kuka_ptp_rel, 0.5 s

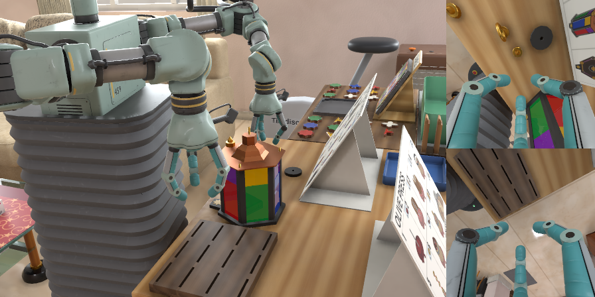R joints 125 67 -120 113 -111 105 -104, 416 -381 1020, 0 0 -100, 39 -92 0, 44, tips 0 -30 147, 26 15 147, -26 15 147. L joints 97 40 -111 113 -117 85 45, 450 183 883, 0 0 -100, 100 -4 0, 37, tips 0 27 147, 23 -14 147, -23 -13 147. Torso joints 359. Base. Camera 664 -1075 1412, -25 88 -40, 97 24 -6

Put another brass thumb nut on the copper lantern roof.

R: GRIP(44.5)
L: PTP_REL {A1 -6.03, A2 1.70, A3 0.89, A4 -4.36, A5 -3.60, A6 -1.91, A7 23.39}
L: GRIP(37.7)
